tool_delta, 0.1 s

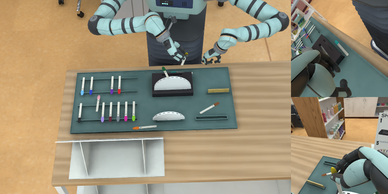R 98 1340 1158, 73 67 11, -2 18 -98, 0, tips 14 35 103, 18 47 102, 3 46 102. L 238 1497 1227, 22 98 -4, 97 -22 -6, 10, tips 15 -23 91, 14 -56 92, 5 -37 62. Base. Camera 1605, -5 82 57, 100 6 0

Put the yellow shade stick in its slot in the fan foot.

R482517502496498481500t501505498i500497499m500498499 L503502506497503501499t500500500i501500500m500500500 B500500500
